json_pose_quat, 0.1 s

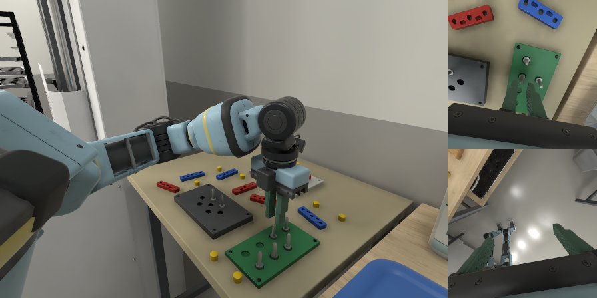R 415 -379 296, 0 0 -100, 0 -100 0, 110. L 423 433 68, -1 0 -100, 58 -81 0, 17. Base. Camera 317 -4 388, 0 93 -36, 100 -1 -2
{"right": {"position": [0.415, -0.379, 0.296], "rotation": [0.000, 1.000, 0.000, 0.000], "gripper": 0.110}, "left": {"position": [0.423, 0.433, 0.068], "rotation": [0.001, 0.953, 0.304, -0.003], "gripper": 0.017}, "base": [0.000, 0.000, 0.000]}

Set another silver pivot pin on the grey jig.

{"left": {"position": [0.423, 0.433, 0.066]}}
